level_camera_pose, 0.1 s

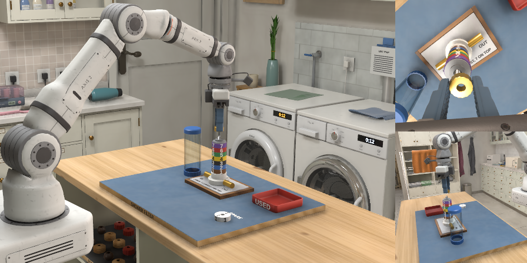R 69 462 1870, 0 100 -1, 6 -1 -100, 29. Camera 683, 0 25 97, 100 -1 0
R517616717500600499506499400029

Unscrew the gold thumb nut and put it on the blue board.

R515614712499600500479499402019
